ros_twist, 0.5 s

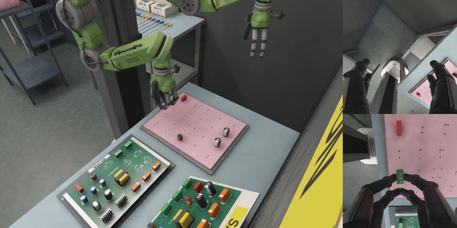R 344 -119 68, 0 0 -100, 100 6 0, 8, tips 18 -11 145, 18 13 146, -18 5 146, -18 -4 146. L 472 295 191, 0 0 -100, 64 -77 0, 126, tips 18 74 147, 18 -74 147, -18 -74 147, -18 74 147. Base. Camera 829 -576 682, -49 50 -71, 73 68 -3

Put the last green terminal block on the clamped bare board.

right_twist: {linear: {x: 0.012, y: -0.232, z: 0.005}, angular: {x: 0.00, y: 0.00, z: 0.00}}
right_gripper: {position: 0.000}
right_thumb: {thumb_x: 0.000, thumb_y: 0.000, thumb_z: 0.000}
right_index: {index_x: 0.000, index_y: 0.000, index_z: 0.000}
right_middle: {middle_x: 0.000, middle_y: 0.000, middle_z: 0.000}
right_ring: {ring_x: 0.000, ring_y: 0.000, ring_z: 0.000}
left_twist: {linear: {x: 0.000, y: -0.001, z: 0.000}, angular: {x: 0.00, y: 0.00, z: 0.00}}
left_gripper: {position: 0.126}
left_thumb: {thumb_x: 0.000, thumb_y: 0.000, thumb_z: 0.000}
left_index: {index_x: 0.000, index_y: 0.000, index_z: 0.000}
left_middle: {middle_x: 0.000, middle_y: 0.000, middle_z: 0.000}
left_ring: {ring_x: 0.000, ring_y: 0.000, ring_z: 0.000}
cmd_vel: {linear: {x: 0.000, y: 0.000}, angular: {z: 0.000}}
